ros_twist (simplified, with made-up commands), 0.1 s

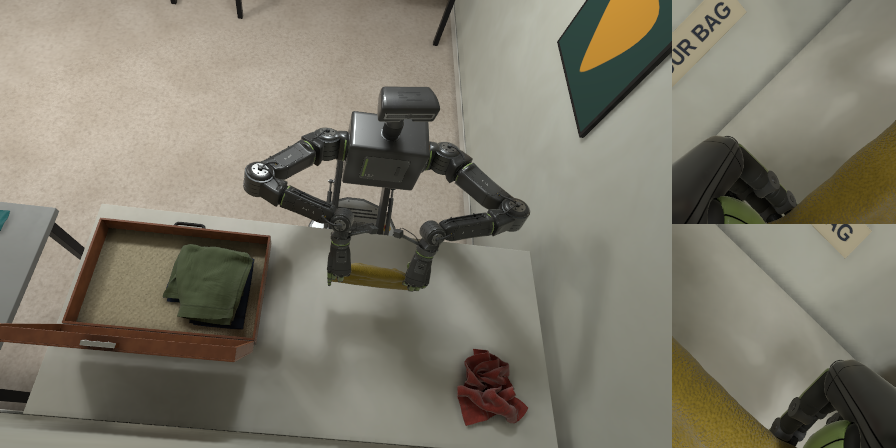R 480 -121 187, 0 -1 -100, 99 12 0, 9, tips 15 25 124, 22 49 125, 6 50 126, -13 48 123, -28 88 110. L 489 106 190, -1 0 -100, -98 18 1, 9, tips 16 -25 124, 21 -51 126, 3 -49 126, -13 -48 122, -28 -49 109. Base. Camera 952 -239 1516, -44 6 -90, -7 99 10

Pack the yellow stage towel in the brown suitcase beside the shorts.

right_twist: {linear: {x: 0.000, y: 0.000, z: 0.000}, angular: {x: 0.00, y: 0.00, z: 0.00}}
right_gripper: {position: 0.000}
right_thumb: {thumb_x: 0.000, thumb_y: 0.000, thumb_z: 0.000}
right_index: {index_x: 0.000, index_y: 0.000, index_z: 0.000}
right_middle: {middle_x: 0.000, middle_y: 0.000, middle_z: 0.000}
right_ring: {ring_x: 0.000, ring_y: 0.000, ring_z: 0.000}
right_little: {little_x: 0.000, little_y: 0.000, little_z: 0.000}
left_twist: {linear: {x: 0.000, y: 0.000, z: 0.000}, angular: {x: 0.00, y: 0.00, z: 0.00}}
left_gripper: {position: 0.000}
left_thumb: {thumb_x: 0.000, thumb_y: 0.000, thumb_z: 0.000}
left_index: {index_x: 0.000, index_y: 0.000, index_z: 0.000}
left_middle: {middle_x: 0.000, middle_y: 0.000, middle_z: 0.000}
left_ring: {ring_x: 0.000, ring_y: 0.000, ring_z: 0.000}
left_little: {little_x: 0.000, little_y: 0.000, little_z: 0.000}
cmd_vel: {linear: {x: 0.038, y: -0.083}, angular: {z: -0.13}}
